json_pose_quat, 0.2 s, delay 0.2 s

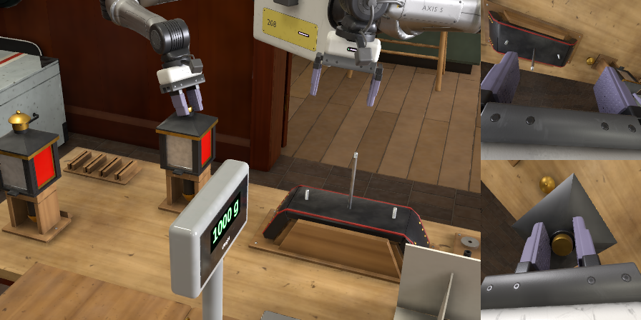R 442 41 1078, -2 40 -92, 100 4 0, 31. L 384 454 1243, 15 -1 -99, 63 -77 10, 94. Base. Camera 1217 1155 1681, -56 -67 -48, -77 63 2
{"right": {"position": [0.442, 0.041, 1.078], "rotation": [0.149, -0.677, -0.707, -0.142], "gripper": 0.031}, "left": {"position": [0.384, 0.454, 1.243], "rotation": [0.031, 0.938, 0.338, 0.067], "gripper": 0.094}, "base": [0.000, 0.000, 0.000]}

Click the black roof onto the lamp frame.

{"right": {"position": [0.441, 0.042, 1.079], "rotation": [0.149, -0.674, -0.710, -0.142], "gripper": 0.044}, "left": {"position": [0.384, 0.455, 1.243]}, "base": [0.000, 0.000, -0.001]}
